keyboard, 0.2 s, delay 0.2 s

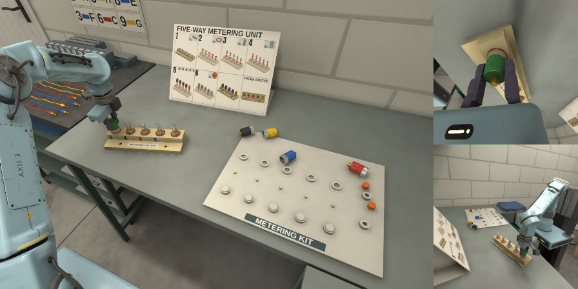R -388 525 667, 0 100 1, 25 -1 97, 28. Base. Camera 599, -4 70 71, 100 5 0

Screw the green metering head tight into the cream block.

> d3 s6 e24 x9
